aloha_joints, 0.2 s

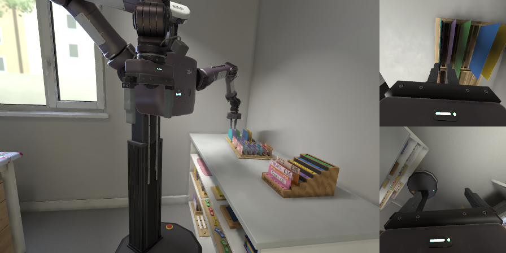R joints 17 135 -8 130 -68 41 127, 319 -381 1135, 0 0 -100, 0 -100 0, 110. L joints -35 113 -80 64 35 41 -118, 95 781 910, 0 0 -100, 85 53 0, 20. Torso joints 760. Base. Camera 641 -698 1198, -54 82 -19, 83 56 4
[-0.619, 1.972, -1.391, 1.113, 0.618, 0.717, -2.068, 0.18, 0.302, 2.363, -0.147, 2.264, -1.190, 0.707, 2.218, 1.00, 0.760, 0.000, 0.000, 0.000]

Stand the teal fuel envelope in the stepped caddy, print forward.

[-0.621, 1.974, -1.388, 1.114, 0.615, 0.717, -2.068, 0.18, 0.302, 2.363, -0.148, 2.264, -1.189, 0.706, 2.218, 1.00, 0.760, 0.001, 0.000, 0.016]
